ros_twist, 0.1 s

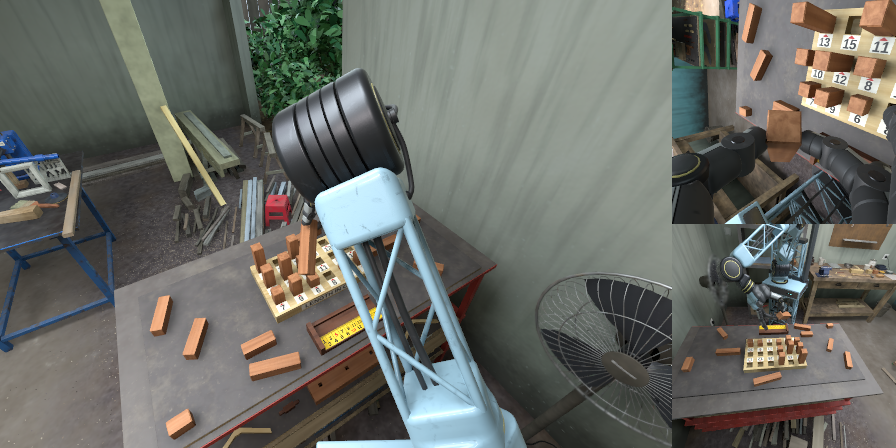R 646 249 301, -36 60 -71, 44 -57 -70, 25, tips 0 -26 175, 30 98 175, 0 22 178, -30 98 176. Base. Camera 24 202 824, 76 -1 -65, -2 -100 0

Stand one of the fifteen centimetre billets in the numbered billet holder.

twist: {linear: {x: 0.121, y: 0.146, z: 0.011}, angular: {x: 0.69, y: -1.15, z: 1.31}}
gripper: {position: 0.010}
thumb: {thumb_x: 0.000, thumb_y: 0.000, thumb_z: 0.000}
index: {index_x: 0.000, index_y: 0.000, index_z: 0.000}
middle: {middle_x: 0.000, middle_y: 0.000, middle_z: 0.000}
ring: {ring_x: 0.000, ring_y: 0.000, ring_z: 0.000}
cmd_vel: {linear: {x: 0.000, y: 0.000}, angular: {z: 0.00}}
